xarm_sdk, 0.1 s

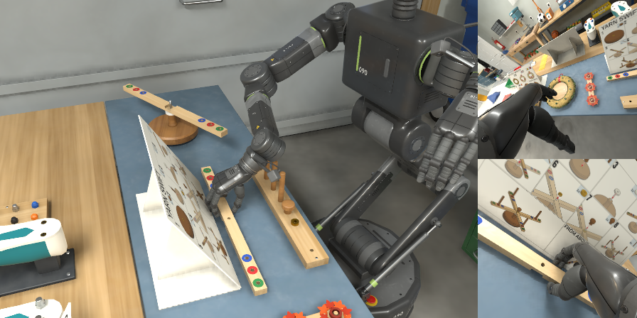R 577 25 18, 11 -2 -99, 98 -18 12, 36, tips 15 21 125, 23 72 126, 7 72 125, -10 41 66, -21 40 59. L 362 464 384, 0 0 -100, -96 -29 0, 96, tips 15 12 123, 21 -106 124, 4 -106 125, -13 -107 122, -28 -104 102. Base. Camera 990 865 852, -39 -72 -58, -88 48 0
right.set_servo_cartesian([577.2, 24.7, 18.2, 173.4, 0.0, 79.4])
right.set_gripper_position(317)
right.move_thumb(14.9, 20.9, 124.6)
right.move_index(23.5, 71.6, 125.6)
right.move_middle(6.6, 71.7, 125.2)
right.move_ring(-9.9, 40.6, 65.8)
right.move_little(-21.1, 39.6, 59.0)
left.set_servo_cartesian([362.1, 464.5, 383.8, -179.8, -0.2, -72.9])
left.set_gripper_position(850)
left.move_thumb(15.1, 12.0, 123.1)
left.move_index(21.1, -105.7, 124.2)
left.move_middle(4.0, -106.2, 125.3)
left.move_ring(-12.5, -106.9, 121.6)
left.move_little(-28.1, -104.4, 102.2)
base.move(0.0, 0.0, 0.0)

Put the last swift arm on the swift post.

right.set_servo_cartesian([577.5, 24.5, 17.7, 173.4, 0.0, 79.4])
right.set_gripper_position(233)
right.move_thumb(14.9, 26.1, 124.6)
right.move_index(23.5, 65.6, 125.6)
right.move_middle(6.6, 66.9, 125.2)
right.move_ring(-9.9, 40.4, 65.0)
right.move_little(-21.8, 39.6, 58.5)
left.set_servo_cartesian([362.2, 464.5, 383.8, -179.8, -0.2, -72.9])
